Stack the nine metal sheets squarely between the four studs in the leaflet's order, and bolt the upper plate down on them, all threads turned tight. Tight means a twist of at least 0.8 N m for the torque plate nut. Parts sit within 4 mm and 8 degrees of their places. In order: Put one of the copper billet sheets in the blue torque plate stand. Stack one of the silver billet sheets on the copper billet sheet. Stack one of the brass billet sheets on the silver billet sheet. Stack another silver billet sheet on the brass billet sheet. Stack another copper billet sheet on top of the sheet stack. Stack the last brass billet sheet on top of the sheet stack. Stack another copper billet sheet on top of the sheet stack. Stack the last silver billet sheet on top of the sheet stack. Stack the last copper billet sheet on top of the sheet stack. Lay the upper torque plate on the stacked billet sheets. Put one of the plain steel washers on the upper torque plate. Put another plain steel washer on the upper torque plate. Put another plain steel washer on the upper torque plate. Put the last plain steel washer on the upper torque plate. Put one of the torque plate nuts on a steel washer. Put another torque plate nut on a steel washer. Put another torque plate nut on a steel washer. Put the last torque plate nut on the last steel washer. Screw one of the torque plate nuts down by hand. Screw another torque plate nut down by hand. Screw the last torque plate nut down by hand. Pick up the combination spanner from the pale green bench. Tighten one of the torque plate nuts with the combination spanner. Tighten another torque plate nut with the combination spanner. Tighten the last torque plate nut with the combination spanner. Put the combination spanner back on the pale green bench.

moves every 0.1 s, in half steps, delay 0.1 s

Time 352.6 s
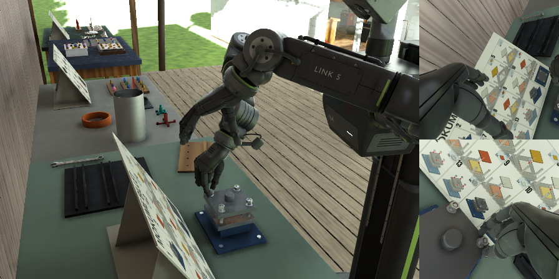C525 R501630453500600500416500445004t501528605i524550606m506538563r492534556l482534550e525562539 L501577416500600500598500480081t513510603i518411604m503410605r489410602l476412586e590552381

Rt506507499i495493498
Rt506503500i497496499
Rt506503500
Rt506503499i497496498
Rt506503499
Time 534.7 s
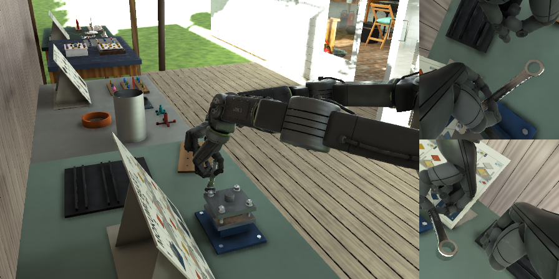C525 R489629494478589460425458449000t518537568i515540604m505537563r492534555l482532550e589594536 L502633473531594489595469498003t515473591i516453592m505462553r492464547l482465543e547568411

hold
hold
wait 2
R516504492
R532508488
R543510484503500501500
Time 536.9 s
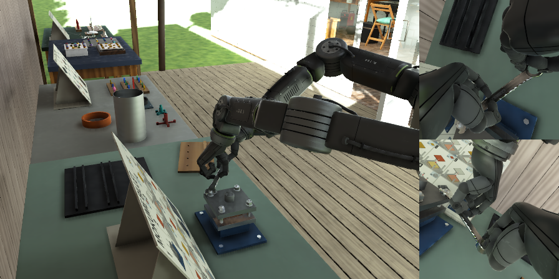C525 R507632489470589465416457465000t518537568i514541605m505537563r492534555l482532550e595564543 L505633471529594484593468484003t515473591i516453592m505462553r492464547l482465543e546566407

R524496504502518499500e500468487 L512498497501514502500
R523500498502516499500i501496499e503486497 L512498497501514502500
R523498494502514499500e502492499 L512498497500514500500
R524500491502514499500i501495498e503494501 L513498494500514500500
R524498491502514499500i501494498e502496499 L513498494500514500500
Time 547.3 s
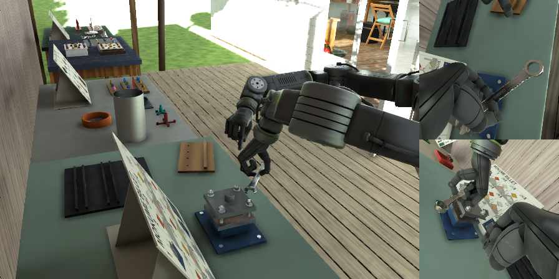C525 R522621497487592463464461415000t518537568i514540604m505537563r492534555l482532550e606587554 L531627465526595483590469470003t516473591i515453592m505462553r492464547l482465543e546556392

R507498472514458502500
R506498475512464503500 Lt500493496i501504498
R506498480510472502500
hold
R504498494503492501500
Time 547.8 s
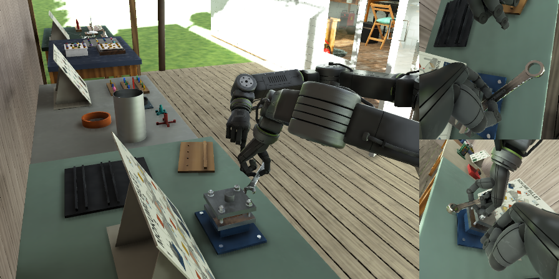C525 R523621492494595468488468406000t518537568i514540604m505537563r492534555l482532550e597585547 L531627464527595483590469470003t515473591i516453592m505462553r492464547l482465543e546556392

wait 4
R501500497 L501500497
hold
hold
R502500499
L501498497
hold
hold
R501508497 L499510498500498504500
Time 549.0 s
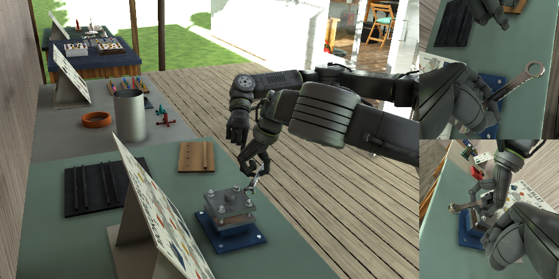C525 R523622492495595469490468406000t518537568i514540604m505537563r492534555l482532550e596585546 L531628464527595483590469470003t515473591i516453592m505462553r492464547l482465543e546556392

R501520497 L499520498499496507500
R501528497 L499526498499494507500e499506516
R502530499 L499524498
R504520498 L500516500
R504510498
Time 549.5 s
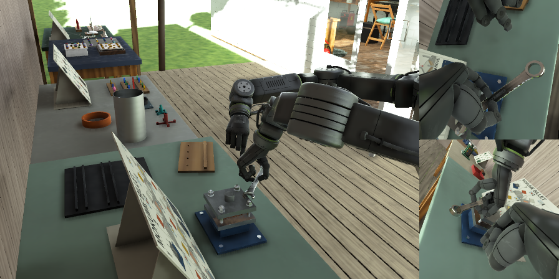C525 R523626492495595469490468406000t518537568i514540604m505537563r492534555l482532550e596587546 L530632464524596483592472473003t515473591i516453592m505462553r492464547l482465543e546556393

hold
hold
L503498497
hold
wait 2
R502502490 L501498497498500496500
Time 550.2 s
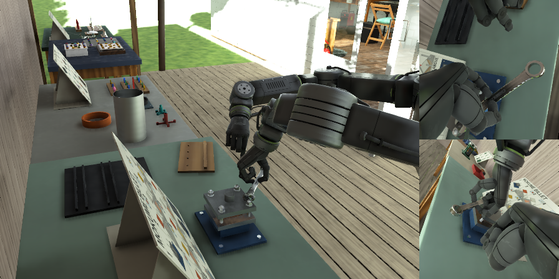C525 R523627492495595469490469406000t518537568i514540604m505537563r492534555l482532550e596588546 L530633464524596483592472473003t515473591i516453592m505462553r492464547l482465543e546557394

R502506481 L503498497497500493500
R504508474 L503498497497500493500
R503508472
R502508471 L502498495
R503508472 L500498491
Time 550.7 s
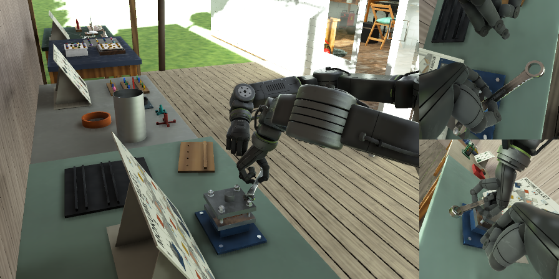C525 R523628488495595469490469406000t518537568i514540604m505537563r492534555l482532550e596588545 L530632464527594482591469474003t515473591i516453592m505462553r492464547l482465543e546557394

R503506479 L499498489
L499498489
hold
hold
hold
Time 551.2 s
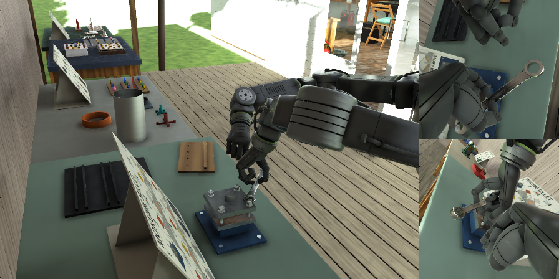C525 R523630485495595469490469406000t518537568i514540604m505537563r492534555l482532550e595589544 L530632462527594482591469474003t516473591i516453592m505462553r492464547l482465543e546557392

L501500493
L501502488
R502498499 L501502484
L501502484
L501500488
hold
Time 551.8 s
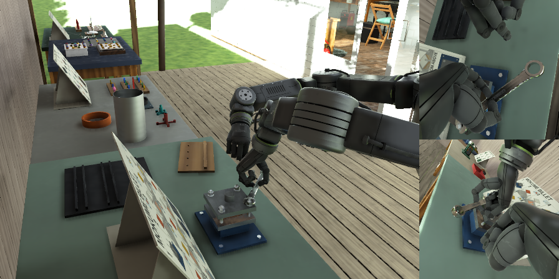C525 R523630485495595469490469406000t518537568i514540604m505537563r492534555l482532550e595589544 L530633460527594482591469474003t515473591i516453592m505462553r492464547l482465543e546557391

hold
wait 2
R517502488
R529506478500498500500e509496509
R540510473
R540508473
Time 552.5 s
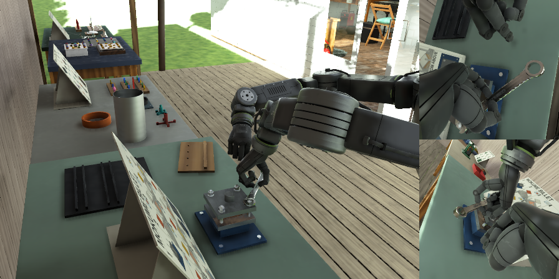C525 R525630484495595469490469406000t518537568i514540604m505537563r492534555l482532550e596589545 L530633460527594482591469474003t516473591i516453592m505462553r492464547l482465543e546557390

R540506477
R537502481
R531500486500502500500 L503498497500502500500
R524498489500508500500 L505498496500504500500
R523498492502514499500 L507498497500508500500
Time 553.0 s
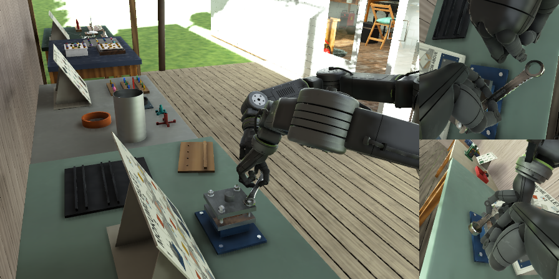C525 R532631480495595469491469406000t518537568i514540604m505537563r492534555l482532550e600589549 L530633460527594482591468473003t516473591i516453592m505462553r492464547l482465543e546557390

R526498490500518500500 L507498497500510500500
R528498489500520500500 L509500496500514500500
R526500490500518500500 L511500495500514500500
R524498491500516500500i500499500 L511500495500514500500t500494497
R522498490500514500500 L510498493500514500500
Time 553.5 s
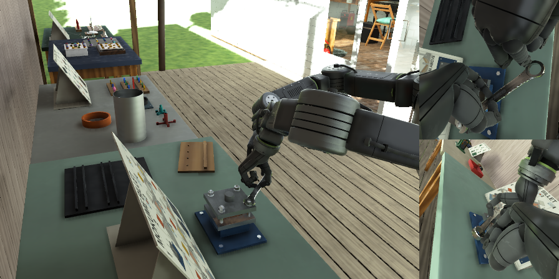C525 R537631478491595470479469407000t518537568i514540604m505537563r492534555l482532550e605587553 L532633459526594479589468467003t515473591i516453592m505462553r492464547l482465543e546558389

R522498490500514500500i500499500 L508498494500514500500
R522498490500514500500i500501500 L508498494500514500500
R524500489500516500500i500501500 L510500493500514500500e501496497
R523498487500516500500i500501500 L510500493500514500500
R522498486500514500500i500500501e510476508 L510500493500514500500
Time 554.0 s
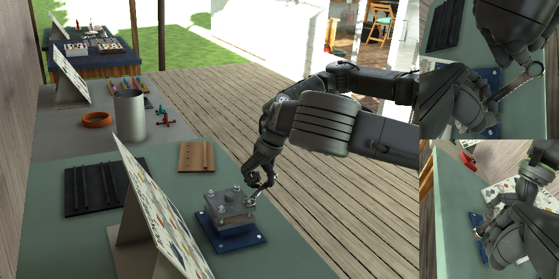C525 R541632477488595472469469410000t518537568i514540604m505537563r492534555l482532550e609585555 L533633459524594477585468458003t515473591i516453592m505462553r492464547l482465543e546557387

R520498486500514500500i500499500 L510500493500514500500
R520498486500514500500 L510500493500514500500
R522498486500514500500i500499500 L510500493500514500500
R522498486500514500500 L510500493500514500500
R524498485500514500500i500501500 L510500493500514500500
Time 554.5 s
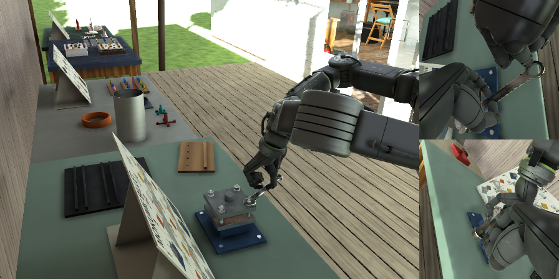C525 R544632475485595473460469414000t518537568i514540605m505537563r492534555l482532550e611580557 L535633458521594474580468450003t515473591i516453592m505462553r492464547l482465543e546557386

R519498485500512500500 L508500494500512500500
R517496485500510500500i500499500 L506500495500508500500
Ri500502501 L505498496
hold
Ri500501500
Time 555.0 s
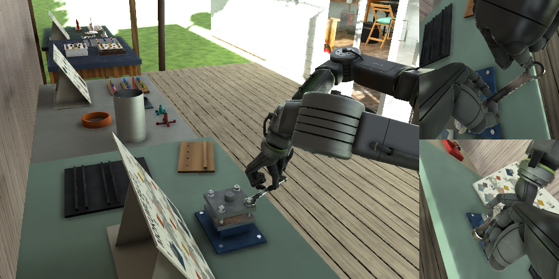C525 R547631473482595474453469418000t518537568i514540605m505537563r492534555l482532550e612575557 L536633457519594472576468444003t515474591i516453592m505462553r492464547l482465543e546557384

Ri500499500
hold
Ri500499500
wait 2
R495500503500490500500 L500500500502498499500
R484500509500482500500 L498500501500494500500
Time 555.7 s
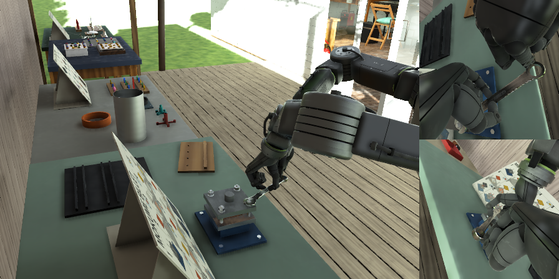C525 R547631473482595474453469418000t518537568i514540605m505537563r492534555l482532550e612575557 L536633457519594472576468444003t515474591i516453592m505462553r492464547l482465543e546557384

R476500515500474500500 L496500502500490500500
R471498518500474500500i500501500 L496498502500488500500
R474498514500476500500i500501500 L496498502
R478498510500482500500 L496498502501492502500
R489498505500488500500 Lt501493496
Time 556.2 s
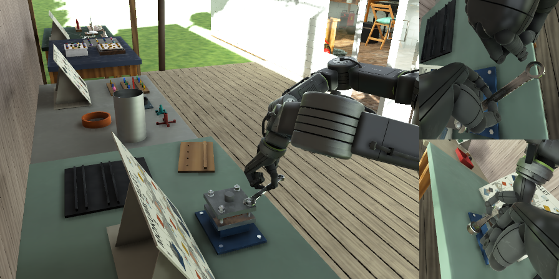C525 R542631476487595472467469411000t518537568i515539604m505537563r492534555l482532550e610583556 L535633457521594474579468448003t515473591i516453592m505462553r492464547l482465543e546557385

R496498502i500501500
hold
Ri500501500
Ri500501500
hold
Ri500501500
hold
R505494506i500501500 L503498501
R514484522 L504498505
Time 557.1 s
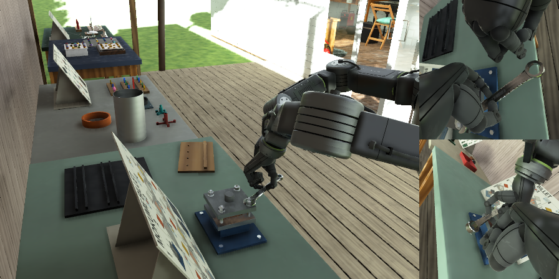C525 R541631477488595471470469410000t518537568i515537604m505537563r492534555l482532550e609585555 L535633458521594474581469450003t515473591i516453592m505462553r492464547l482465543e546557386

R522474538 L507498510
R529466553i500501500e547488525 L510498517
R531462558e548484524 L511490519
R535460561e553484524 L509478520
R533462557e552484522 L508474514
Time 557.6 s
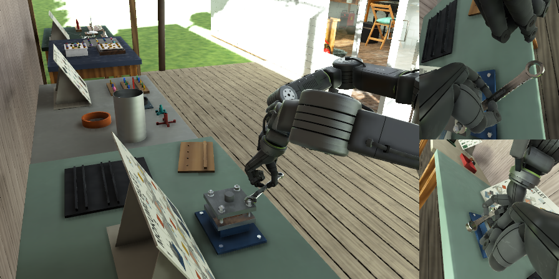C525 R545627485488595471470469410000t518536568i515537603m505537563r492534555l482532550e616583559 L536633460521594474581469450003t515473591i516453592m505462553r492464547l482465543e546557388

R528466551
R522474538 L503490501
R514484520
hold
hold
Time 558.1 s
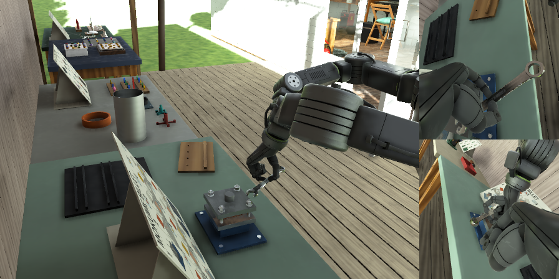C525 R550620495488595471470469410000t518536568i515537603m505537563r492534555l482532550e625580563 L537630462521594474581469450003t515473591i516453592m505462553r492464547l482465543e546556389

R501498497500500500500
hold
R497498499
R482500508500498500500
R462500518500496500500 L500496500
R434502533500494500500 L494480511500498500500
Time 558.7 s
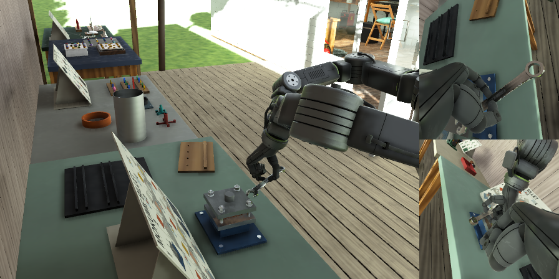C525 R548620496488595471470469410000t518536568i515537603m505537563r492534555l482532550e625580563 L537630462521594474581469450003t515473591i516453592m505462553r492464547l482465543e546556389

R414504542500492500500 L487464528500494500500
R399504548501490502500 L468464561502486499500e506492561
R401504548501490502500 L455478584503478501500
R414502542501492502500 L456500586503478501500
R435502532 L467516568503482501500
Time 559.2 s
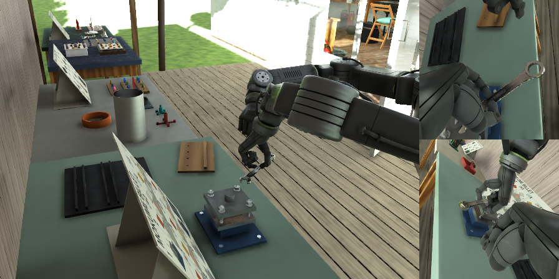C525 R530621505491595470476468408000t518536568i515537603m505537563r492534555l482532550e611583557 L531625473523594477584468457003t515473591i516453592m505462553r492464547l482465543e547555397

R462500518 L483518539
hold
R497496499503500501500 L499502503
R501496497
hold
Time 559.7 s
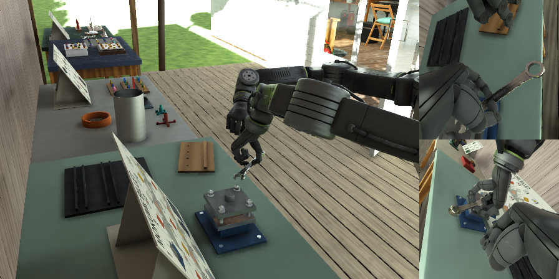C525 R523621508491595470478469408000t518536568i515537603m505537563r492534555l482532550e603584552 L527628480525595479587469462003t515473591i516453592m505462553r492464547l482465543e548559407

hold
R501510497e494500496 L499510498502500504500
R501520497e496506495 L498518496
R502528499e496510495 L500526496502500504500
R502530499e493514494 L501524497
R503522497 L501518497501500502500
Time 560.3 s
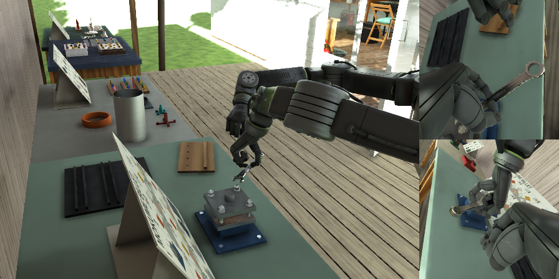C525 R523624508491595470478469408000t518536568i515537603m505537563r492534555l482532550e603585552 L527630480523595479587471461003t515473591i516453592m505462553r492464547l482465543e547560407

R503510497
hold
hold
hold
R501502488 L503498497499500498500
R500506480 L503496497498500496500
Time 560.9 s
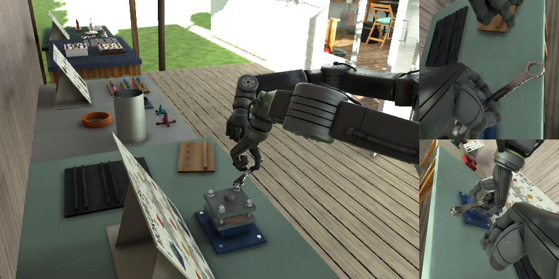C525 R523627508491595470478469408000t518536568i515537603m505537563r492534555l482532550e603586552 L527633480522595480588471461003t515473591i516453592m505462553r492464547l482465543e547561407

R499508474 Lt502494497
R498508472
R500508471 L499498494
R501508473 L500498491
R502504479 L499498489
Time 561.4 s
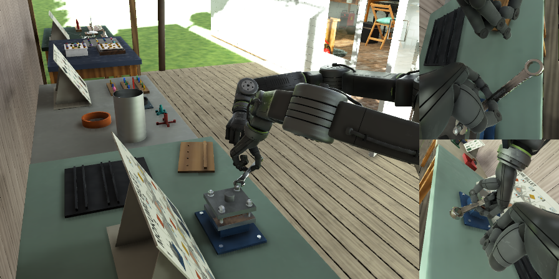C525 R523629504491595470478469408000t518536568i515537603m505537563r492534555l482532550e602587551 L527632480524595479587469461003t516473591i516453592m505462553r492464547l482465543e547561407

L499498489
hold
R501498497500498500500
hold
hold
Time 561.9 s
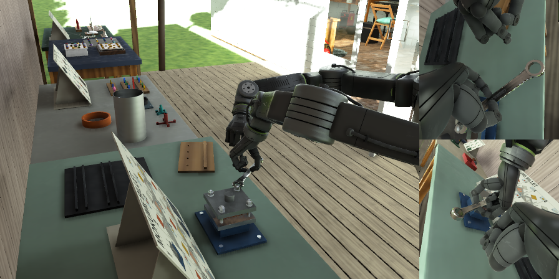C525 R523629502491595470478469408000t518536568i515537603m505537563r492534555l482532550e602587550 L527632478524595479587470461003t516473591i516453592m505462553r492464547l482465543e547561406

hold
L500500491
L500500487
L499502483
L499502483
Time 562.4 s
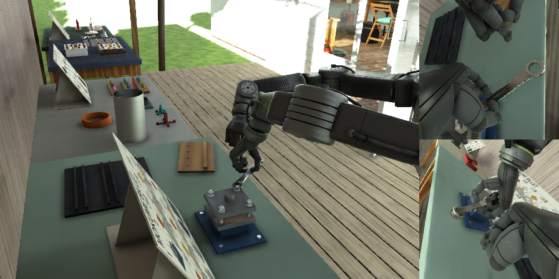C525 R523629502491595470479469407000t518536568i515537603m505537563r492534555l482532550e601587550 L526633477524595479587470461003t516473591i516453592m505462553r492464547l482465543e547561405

L498500486
L500500491
hold
hold
hold
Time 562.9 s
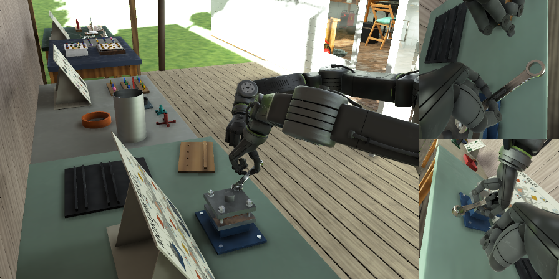C525 R523629502491595470479469407000t518536568i515537603m505537563r492534555l482532550e601587550 L526633476524595479587470461003t516473591i516453592m505462553r492464547l482465543e546561403

R513504485
R525508473
R535510466500502500500
R538508467e520498515
R537506470e519498513
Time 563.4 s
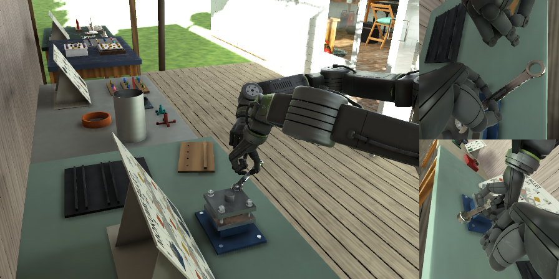C525 R526631499491595470478469407000t518536568i515537603m505537563r492534555l482532550e603588551 L526633476524595479587469461003t516473591i516453592m505462553r492464547l482465543e546561403

R533502476e517494512 Lt500493496
R527500483498504501500 L503498497500502500500
R523498487500508500500 L505498496500506500500
R523498487500514500500 L506498493500508500500
R525498487500518500500 L507498492502512499500e498496492
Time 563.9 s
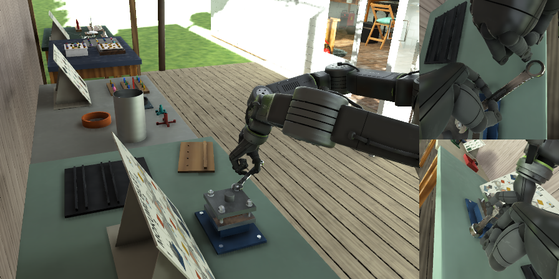C525 R532631495490595470475469408000t518536568i515537603m505537563r492534555l482532550e608587555 L526633476524595478586469460003t516473591i516453592m505462553r492464547l482465543e546561403

R526500486500518500500 L507498492502512499500
R525498487500518500500 L507498492500514500500
R523498487500516500500 L509498491500514500500
R520498486500516500500 L507498492500514500500
R520498486500514500500 L507498492500514500500
